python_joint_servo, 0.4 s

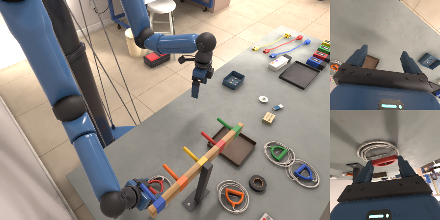R joints 31 19 56 38 -89 -112, 499 -306 842, 15 62 -77, -97 25 1, 69. L joints -10 12 101 0 -112 10, 493 141 981, 0 0 -100, 0 100 0, 94. Torso joints 801. Base. Camera 698 -566 1644, -32 59 -75, 89 46 -1
right.servo_j([0.538, 0.323, 0.983, 0.662, -1.552, -1.947])
right.gripper.move(0.069)
left.servo_j([-0.178, 0.207, 1.755, 0.000, -1.963, 0.178])
left.gripper.move(0.094)
torso.move(0.801)
base.move(0.000, 0.000, 0.000)

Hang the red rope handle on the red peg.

right.servo_j([0.527, 0.007, 1.556, 0.625, -1.689, -1.942])
right.gripper.move(0.059)
left.servo_j([-0.179, 0.210, 1.750, 0.000, -1.961, 0.178])
